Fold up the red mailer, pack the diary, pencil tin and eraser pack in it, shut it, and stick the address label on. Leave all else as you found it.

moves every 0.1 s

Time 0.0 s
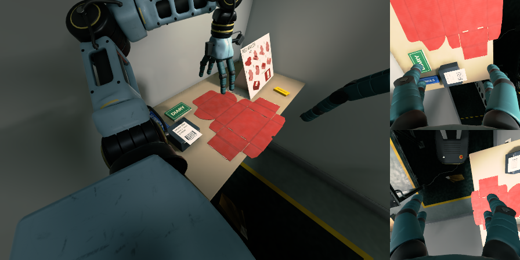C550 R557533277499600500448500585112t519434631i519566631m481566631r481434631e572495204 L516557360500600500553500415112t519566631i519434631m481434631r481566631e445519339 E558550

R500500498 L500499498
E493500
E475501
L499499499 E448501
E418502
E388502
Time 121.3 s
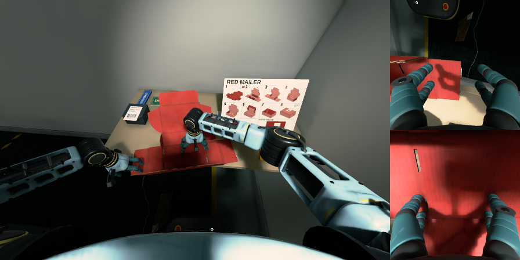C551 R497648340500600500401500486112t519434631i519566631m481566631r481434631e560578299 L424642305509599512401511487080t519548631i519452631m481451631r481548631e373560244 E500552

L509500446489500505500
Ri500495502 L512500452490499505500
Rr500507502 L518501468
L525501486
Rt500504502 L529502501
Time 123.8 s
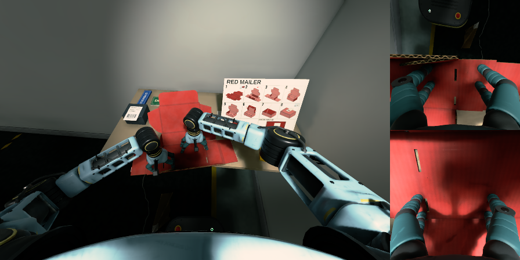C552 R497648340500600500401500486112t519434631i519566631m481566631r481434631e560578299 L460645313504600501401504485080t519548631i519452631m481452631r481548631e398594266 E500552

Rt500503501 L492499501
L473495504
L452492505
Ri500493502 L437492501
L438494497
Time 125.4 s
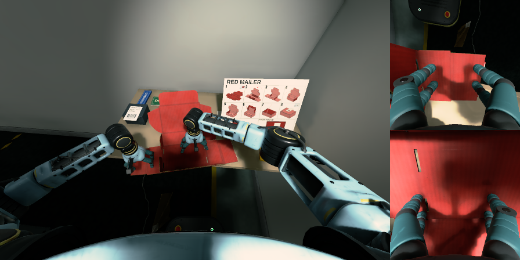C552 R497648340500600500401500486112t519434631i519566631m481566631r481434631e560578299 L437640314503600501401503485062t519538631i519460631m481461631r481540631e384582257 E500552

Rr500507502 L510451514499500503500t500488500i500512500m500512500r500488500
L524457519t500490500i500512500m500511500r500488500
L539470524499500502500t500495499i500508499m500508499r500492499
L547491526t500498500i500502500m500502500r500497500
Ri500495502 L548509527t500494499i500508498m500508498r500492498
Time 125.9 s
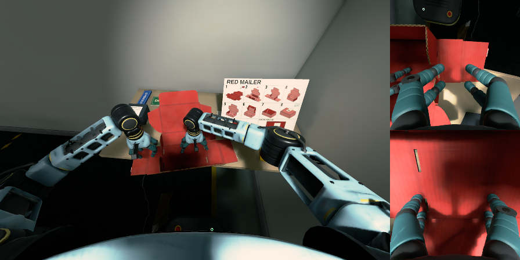C552 R497648340500600500401500486112t519434631i519566631m481566631r481434631e560578299 L446626321500600500401500485037t519526631i519473631m481473631r481526631e392585270 E500552

Rm500497501 L537524522t500499500i500502500m500502500r500499500
L524533516t500495499i500509498m500509498r500491498
L513534510t500502501i500498501m500498501r500502501
L506531505
Rt500503501 L503522502
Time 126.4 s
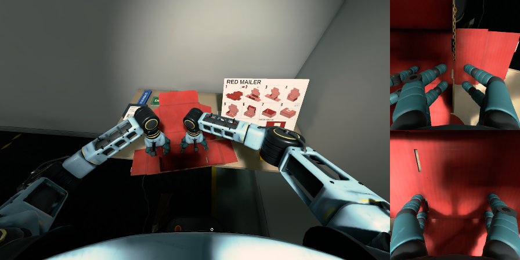C552 R497648340500600500401500486112t519434631i519566631m481566631r481434631e560578299 L456635327499600499401499485029t519523631i519478630m481478630r481522630e402590276 E500552

Ri500494503
hold
hold
Rm500496501
hold
Rr500506502
Ri500493502
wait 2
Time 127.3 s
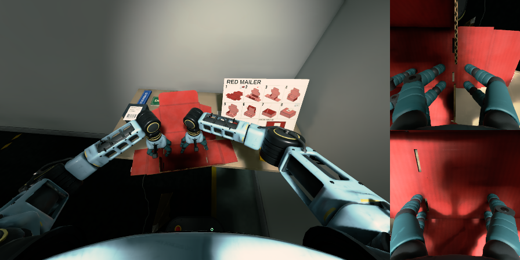C552 R497648340500600500401500486112t519434631i519566631m481566631r481434631e560578299 L457640328500600500401500485034t519525631i519475631m481475631r481525631e402591275 E500552

Lm500506501r500494501
Ri500494502m500497502 Lm500512497r500488497
Lm500512497r500488497
Lm500512496r500488496
Rr500506503 Lm500511496r500489496
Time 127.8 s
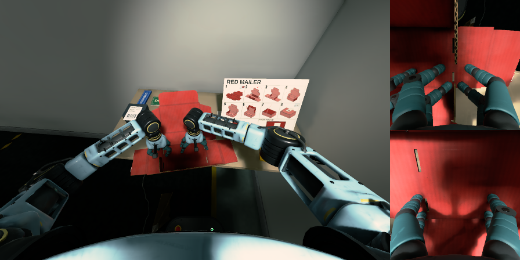C552 R497648340500600500401500486112t519434631i519566631m481566631r481434631e560578299 L456640328500600500401500485034t519525631i519475631m481489628r481511628e402591275 E500552

Lm500511495r500489495
Lm500511495r500489495
Lm500511495r500489495
Rr500507502 Lm500511494r500489494
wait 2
L501504496494501499500
L501508492489501498500
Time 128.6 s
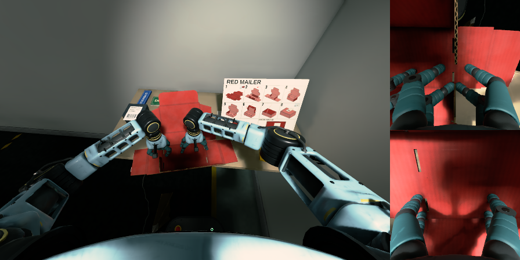C552 R497648340500600500401500486112t519434631i519566631m481566631r481434631e560578299 L457640328500600499401500485034t519525631i519475631m481493627r481507627e402591275 E500552

Rm500496501 L502510490486500498500
L501511491486500498500
L501509493488500498500
L501508495491500499500
hold
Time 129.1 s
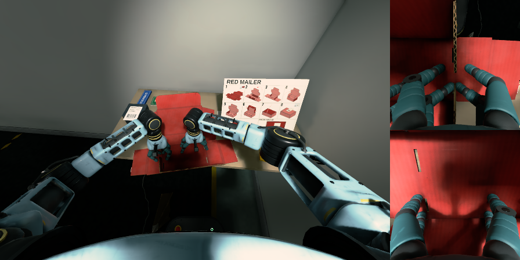C552 R497648339500600500401500486112t519434631i519566631m481566631r481434631e560578299 L457644324503598482401500486034t519525631i519475631m481493626r481507627e405592276 E500552

L501503498497500500500
Rm500497501
hold
hold
Lt500491500i500507500
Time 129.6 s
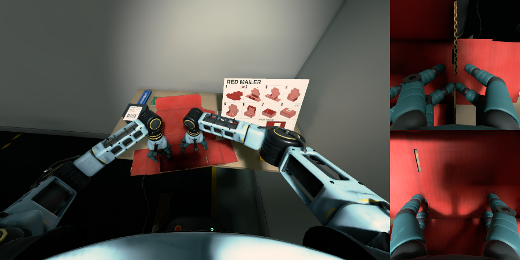C552 R497648339500600500401500486112t519434631i519566631m481566631r481434631e560578299 L457644324503598479401500486034t519525631i519475631m481493626r481507627e406592277 E500552

Lt500486498i500512497
Lt500484496i500512496
Lt500484495i500512496
Lt500486495i500511495
Lt500488496i500511495
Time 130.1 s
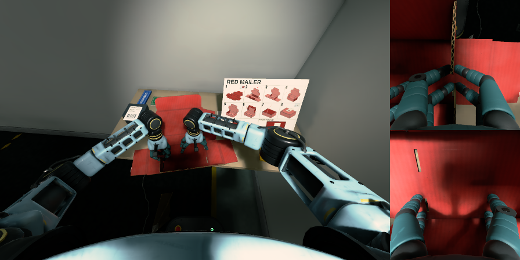C552 R497648339500600500401500486112t519434631i519566631m481566631r481434631e560578299 L457644324503598479401500486000t519505627i519489628m481493626r481507627e406592277 E500552

Lt500487495i500511495
Lt500487494
Rt500503502
hold
Rt500504502m500497502
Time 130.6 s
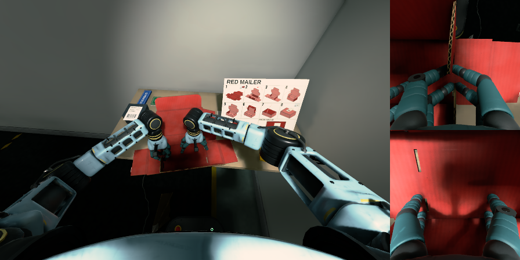C552 R497648339500600500401500486112t519434631i519566631m481566631r481434631e560578299 L457644324503598479401500486000t519501627i519487628m481493626r481507627e406592277 E500552

hold
hold
Rt500504501 L500503499503500500500
L500506499506500501500
Rm500496501 L499509499508500501500
L499511499509500502500
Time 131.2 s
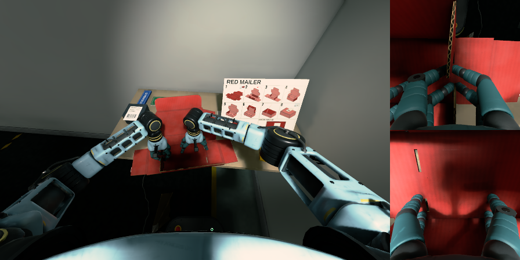C552 R497648340500600500401500486112t519434631i519566631m481566631r481434631e560578299 L457645324502599484401500486000t518500627i519486628m481493626r481507627e405592276 E500552

L499513499509500502500t500494496
L499514499510500502500t501491494
L499515499510500501500t501488492
L499514499509500501500t502484490i500512496
Rt500503501 L499513499507500501500t502485490m500507497r500494497
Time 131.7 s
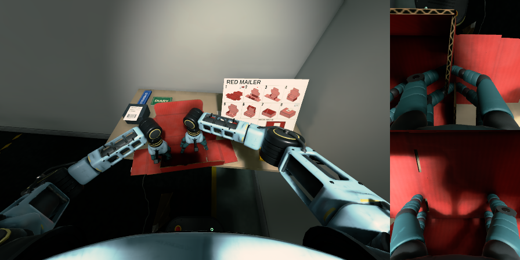C551 R497648340500600500401500486112t518434631i519566631m481566631r481434631e559578299 L457648325501600497401501485000t518498625i519485628m481493626r481507626e402593273 E500552

Lt502485489i500512496
Rr500506502
hold
Rt501503501
hold
R500507499500502500500 L497512502500502502500
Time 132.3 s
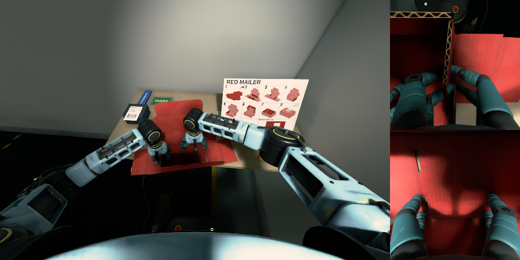C551 R497648340500600500401500486112t519434631i519566631m481566631r481434631e559578300 L457648325501600500401501486000t519497624i519485627m481493626r481508626e401593272 E500552

R497507499500505500500 L494511507500504502500
R494507499500508500500r500506502 L490511511501507502500
R491507499499509500500i500495502 L486511515501508502500
R489508500499510500500r500505502 L484511518501509501500
R488508500499511500500 L483511519501510502500
